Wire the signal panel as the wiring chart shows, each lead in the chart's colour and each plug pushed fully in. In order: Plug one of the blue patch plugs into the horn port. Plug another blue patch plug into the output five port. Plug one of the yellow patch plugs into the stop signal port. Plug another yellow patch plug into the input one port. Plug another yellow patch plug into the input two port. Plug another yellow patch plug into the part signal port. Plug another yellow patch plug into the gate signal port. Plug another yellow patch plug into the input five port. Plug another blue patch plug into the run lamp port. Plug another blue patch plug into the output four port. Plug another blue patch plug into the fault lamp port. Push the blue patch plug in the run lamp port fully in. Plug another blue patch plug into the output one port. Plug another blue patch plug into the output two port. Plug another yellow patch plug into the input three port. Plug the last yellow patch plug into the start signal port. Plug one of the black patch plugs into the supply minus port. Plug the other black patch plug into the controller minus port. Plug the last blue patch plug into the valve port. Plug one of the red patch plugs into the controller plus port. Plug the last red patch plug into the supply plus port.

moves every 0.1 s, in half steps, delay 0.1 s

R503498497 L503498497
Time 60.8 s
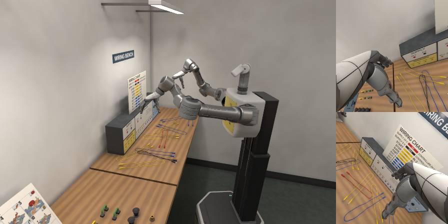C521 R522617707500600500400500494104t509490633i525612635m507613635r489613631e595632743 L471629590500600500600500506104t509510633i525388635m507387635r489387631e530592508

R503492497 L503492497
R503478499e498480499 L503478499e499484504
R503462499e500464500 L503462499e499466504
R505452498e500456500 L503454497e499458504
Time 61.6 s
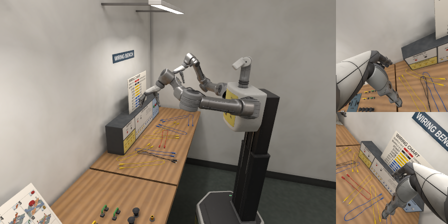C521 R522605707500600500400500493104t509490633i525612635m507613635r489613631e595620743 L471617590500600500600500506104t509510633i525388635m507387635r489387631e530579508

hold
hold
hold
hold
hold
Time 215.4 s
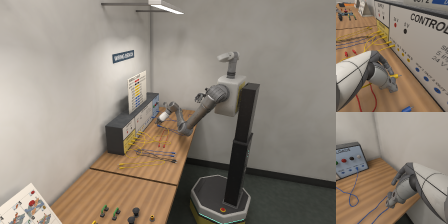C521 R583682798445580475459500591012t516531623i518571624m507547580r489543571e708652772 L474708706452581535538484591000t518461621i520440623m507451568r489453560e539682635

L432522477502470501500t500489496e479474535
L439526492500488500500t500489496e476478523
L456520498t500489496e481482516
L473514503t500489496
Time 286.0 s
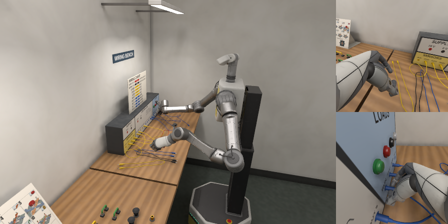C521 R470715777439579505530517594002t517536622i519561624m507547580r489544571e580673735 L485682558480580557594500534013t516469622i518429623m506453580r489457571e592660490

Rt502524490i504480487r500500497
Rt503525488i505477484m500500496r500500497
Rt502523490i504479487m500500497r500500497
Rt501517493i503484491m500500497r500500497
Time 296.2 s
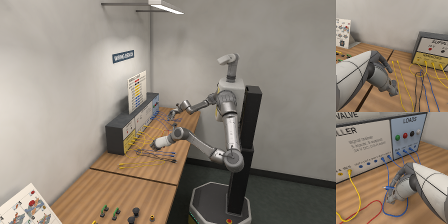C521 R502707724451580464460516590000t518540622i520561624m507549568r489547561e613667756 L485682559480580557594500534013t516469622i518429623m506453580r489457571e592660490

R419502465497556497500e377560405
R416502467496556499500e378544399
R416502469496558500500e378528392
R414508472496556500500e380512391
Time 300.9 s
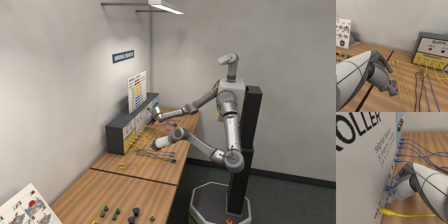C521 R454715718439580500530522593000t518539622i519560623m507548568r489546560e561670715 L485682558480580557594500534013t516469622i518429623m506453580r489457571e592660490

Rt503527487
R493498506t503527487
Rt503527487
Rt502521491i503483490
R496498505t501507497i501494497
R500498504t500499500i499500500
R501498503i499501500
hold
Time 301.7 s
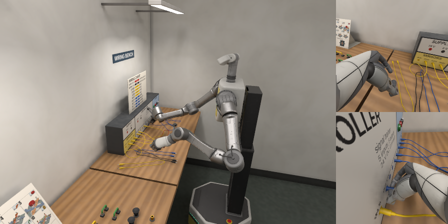C521 R454714719439579501530522593002t517537622i519561623m507548568r489546560e562670715 L484682558480580557594500534013t516469622i518429623m506453580r489457571e592660490

R504496501t500500499i500501500
R506490502t500498500i500503500
R513472505t499493500i499508500m500499503r500499503
R522452504500498500500i499508500m500499507r500499506e510496525
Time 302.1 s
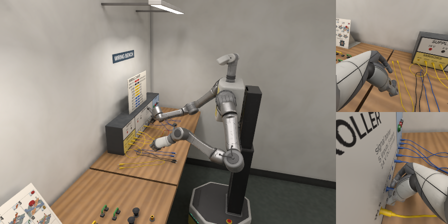C521 R455712719439579501530522593006t517534622i519565623m507548569r489546561e562670716 L484682558480580557594500534013t516469622i518429623m506453580r489457571e592660490

R542446496500490500500t499496500m500498508r500499507e526504540
R558450488500480500500m500500507r500499506e545512547
R565464481503464499500i499501501m500500505r500499505e560514557
R564474473504448500500r500499503e568508564
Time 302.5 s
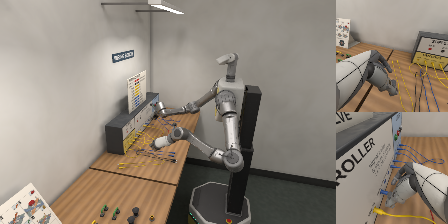C521 R466701716440580492515521596012t516530622i518570623m507547578r489544569e572673727 L485682558480580557594500534013t516469622i518429623m506453580r489457571e592660490

R557484462504442500500r500499502e565504561
R549488450502442501500m500500501e554496554
R539494442502442501500e543492546
R532498437502442501500e532488540
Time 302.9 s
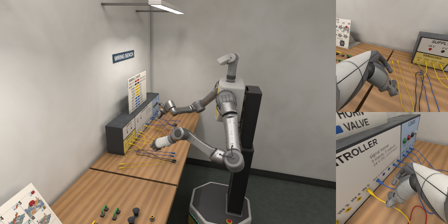C521 R476699705448580471474518595012t516530622i518571624m507547580r489543571e584672739 L485682558480580557594500534013t516469622i518429623m506453580r489457571e592660490

R527500433502442501500e523484534
R525502433501442503500e516480532
R523502432501440503500
R521502431501440503500
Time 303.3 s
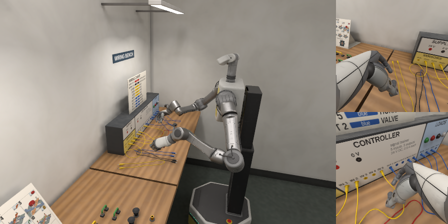C521 R481699691461581455440515579012t516530622i518571624m507547580r489543571e588669746 L485682558480580557594500534013t516469622i518429623m506453580r489457571e592660490

R521502431500442504500
R521500431500442504500e489468524
R522500429499442504500e476462523
R521500431499442504500
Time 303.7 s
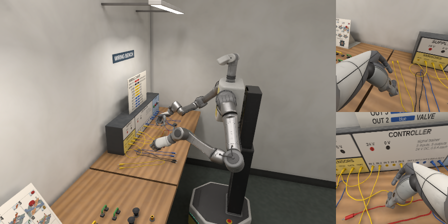C521 R486700675482581444412512546012t516530622i518571624m507547580r489543571e586663750 L485682558480580557594500534013t516469622i518429623m506453580r489457571e592660490

R520500430499440504500
R520500430499442504500
R520500429499442504500
R521500427499442504500
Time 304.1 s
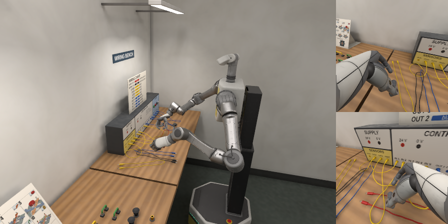C521 R492701657508581441400509499012t516530622i518571624m507547580r489543571e576654751 L485682558480580557594500534013t516469622i518429623m506453580r489457571e592660490

R520500429497442503500
R518500428497442503500
R519500426499442504500
R521500427499442502500
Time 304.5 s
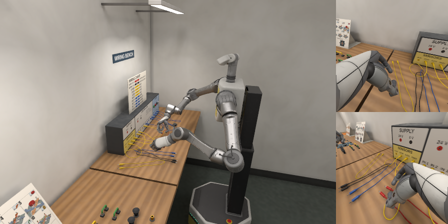C521 R496701643527580447408506461012t516530622i518571624m507547580r489543571e559640746 L485682558480580557594500534013t516469622i518429623m506453580r489457571e592660490

R520500429497444501500
R518500428497444503500
R519504426497442503500
R521510427497442501500
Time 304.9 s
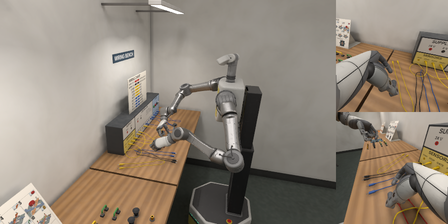C521 R501703628546580462432503427012t516530622i518571624m507547580r489543571e543632730 L485682558480580557594500534013t516469622i518429623m506453580r489457571e592660490

R521526433497442501500
R517542444497444501500
R511548466497454501500
R506550483497468501500
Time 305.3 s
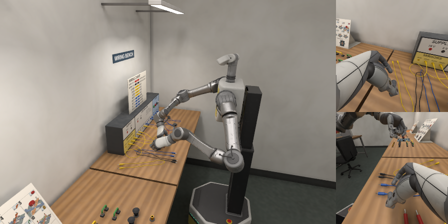C521 R505710615557580482469501405012t516530622i518571624m507547580r489543571e538643707 L485682558480580557594500534013t516469622i518429623m506453580r489457571e592660490

R504540495497484501500
R504528501500494500500
R503514503
hold
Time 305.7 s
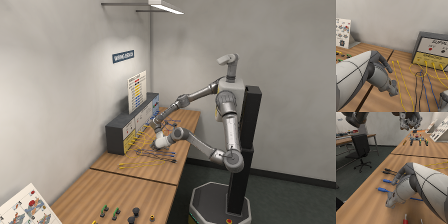C521 R506718614560579488480500402012t516530622i518571624m507547580r489543571e539648700 L485682558480580557594500534013t516469622i518429623m506453580r489457571e592660490

hold
R502498501
hold
hold
R517500494499502502500
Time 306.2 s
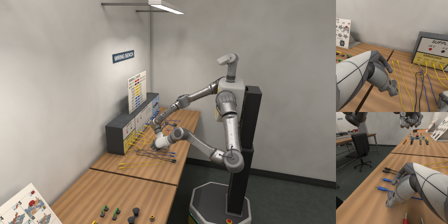C521 R506719614559580488479500402012t516530622i518571624m507547580r489543571e539648700 L485682558480580557594500534013t516469622i518429623m506453580r489457571e592660490

R533504487e504502512
R540510483500502500500
R541516481500504500500
R530522488
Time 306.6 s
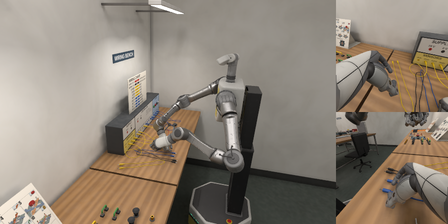C521 R514722610559580487477500403012t516530622i518571624m507547580r489543571e540649703 L485682558480580557594500534013t516469622i518429623m506453580r489457571e592660490

R517524496
R509522499
R504516500
R502510501
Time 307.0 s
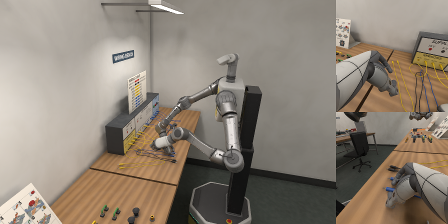C521 R515726609559580486477500403012t516530622i518570624m507547580r489543571e542652701 L485682558480580557594500534013t516469622i518429623m506453580r489457571e592660490

R501506503
Ri500502500
hold
Ri500499501
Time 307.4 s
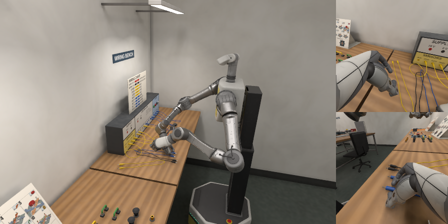C521 R515727609559580486477500403012t516530621i518570623m507547580r489543571e542653701 L485682558480580557594500534013t516469622i518429623m506453580r489457571e592660490

Rt500504501i500496501
hold
Rt501504501i501495500
Rt501504500i501495500
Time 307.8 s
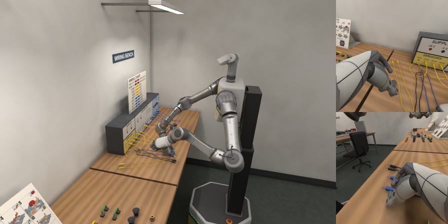C521 R515727609559580486477500403005t517534622i519565624m507547580r489543571e542653701 L485682558480580557594500534013t516469622i518429623m506453580r489457571e592660490

Rt501504500i501495500
Rt501504500i500495500
Rt501504500i500495500
Rt500502500i500497499
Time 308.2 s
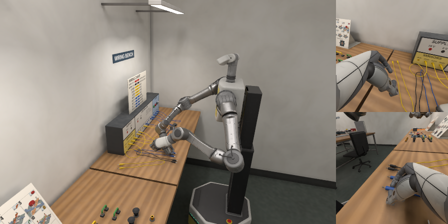C521 R515727609559580486477500403001t517537622i519561624m507547580r489543571e542653701 L485682558480580557594500534013t516469622i518429623m506453580r489457571e592660490

Rt500506498i501494496m500500497r500501498
Rt501511496i502490494r500500497
Rt501511496m500500496r500500497
Rt501511496i502490495m500500497r500500497
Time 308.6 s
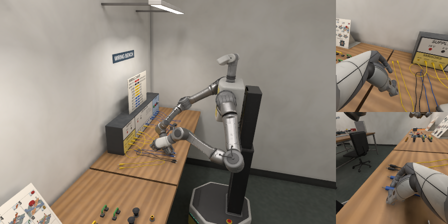C521 R515727609559580486477500403000t518538621i520560623m507547577r489544568e542653701 L485682558480580557594500534013t516469622i518429623m506453580r489457571e592660490

R504498501t501511497m500500497r500500497
R504486501t500510497m500500497r500500497
R503472503t500508497i501491496m500500497r500501497
R504450506500504500500t500505499i500495498m500500497r500501497e490468528
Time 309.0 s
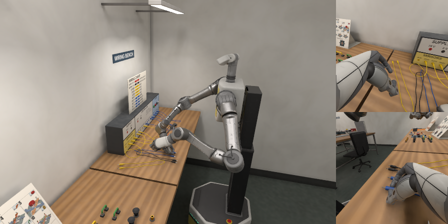C521 R515723610558580486477500403000t518538622i519561623m507547572r489544564e542651703 L485682558480580557594500534013t516469622i518429623m506453580r489457571e592660490

R505430508500510500500t500504499i500496498m500500497r500501497e487454546
R506406519502522501500t500504499i501495498m500501497
R510388525502532501500t500506498i501494497r500501498
R515382529501538498500t500507497i501492496m500501498
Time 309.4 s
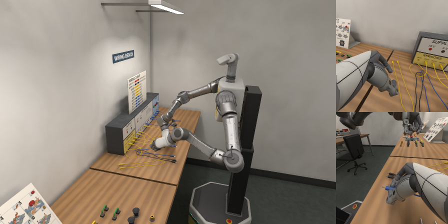C521 R516705613555581479462501407000t518538622i519561624m507548569r489545561e539637719 L485682558480580557594500534013t516469622i518429623m506453580r489457571e592660490

R515380529501538498500t500508497i501491496r500501499e502396582
R515380529501538498500t500509497i502490495e507392573
R517384534501538496500t500510497i502489495e524418573
R525404558501538496500t500510497
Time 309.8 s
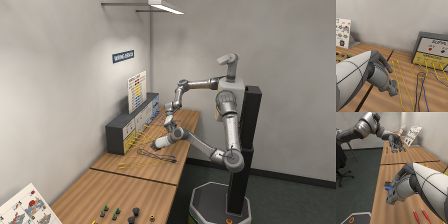C521 R519676620546581464434504425000t518538622i519560624m507548568r489546560e542616736 L485682558480580557594500534013t516469622i518429623m506453580r489457571e592660490

R532428585501538498500t500511496
R537464606499538497500t500511496
R539496617500536496500t500511496
R541514620501536496500t500511496i502489494
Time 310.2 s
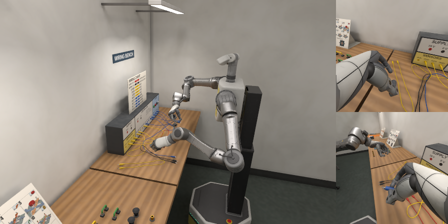C521 R525669640537580453418505444000t518538622i519560624m507548568r489546560e563617759 L485682558480580557594500534013t516469622i518429623m506453580r489457571e592660490

R539518617501538496500t500511496
R540518615501538496500t500511496
R539518617503536497500t500511496e632482558
R536518610503534499500t500511496e603426545
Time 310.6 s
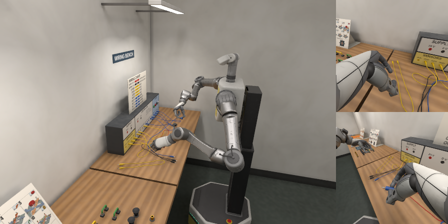C521 R534673668521581445404507473000t518538622i519560624m507548568r489546560e593618775 L485682558480580557594500534013t516469622i518429623m506453580r489457571e592660490

R533516600501532498500t500511496e584410531
R533516600500532496500t500509497i502491496e590432523
R537518608500534496500t500511497i502490495e610456515
R536520614501536496500t500511496i502489494
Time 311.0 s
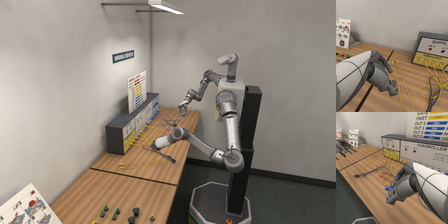C521 R541677691508580441400509498000t518538622i519560624m507548568r489546560e616603780 L484682558480580557594500533013t516469622i518429623m506453580r489457571e592660490

R535522618501536496500t500511496
R531526616499538497500t500511496
R528528615499538497500t500511496
R526528612501536498500t500511496
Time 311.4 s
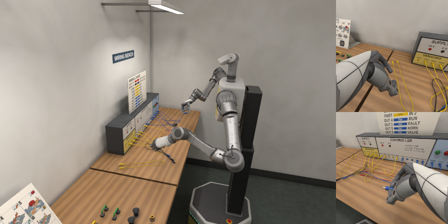C521 R546681713495580440403511523000t518538622i519560624m507548568r489546560e638597779 L485682559480580557594500534013t516469622i518429623m506453580r489457571e592660490

R526526608501536498500t500511496
R523522588499530497500t500511496
R512512547t500511496
R504502512500504500500t500510497i502490495
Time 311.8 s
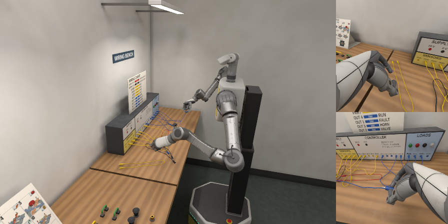C521 R550686732484580442410512541000t518538622i519560624m507548568r489546560e648595777 L485682559480580557594500534013t516469622i518429623m506453580r489457571e592660490

Rt500508497i502491496
Rt499505498i501495497
Rt499504499i501495498
Rt499505499
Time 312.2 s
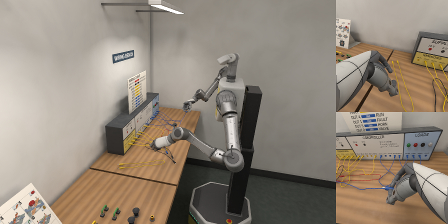C521 R549686731484580442410512542000t518538622i519560624m507548568r489546560e648595777 L485682559480580557594500534013t516469622i518429623m506453580r489457571e592660490

R503500499t499505498m500500501
R501500496t499505498
R501498498t499505498r500500501
Rt499505498
